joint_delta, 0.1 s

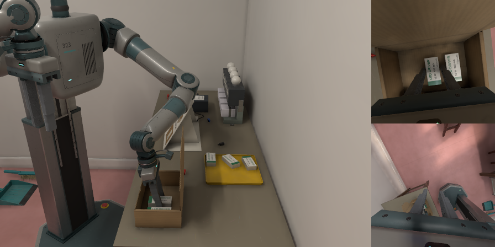R joints 107 71 -80 117 107 -110 -41, 465 -422 478, 0 0 -100, -100 0 0, 40. L joints 66 4 -104 89 -125 81 -57, 533 -59 23, 18 10 -98, 50 -87 0, 52. Torso joints 766. Base. Camera 1137 -848 817, -48 77 -43, 85 53 0

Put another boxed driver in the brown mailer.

L517504510526514520509500 B500500500
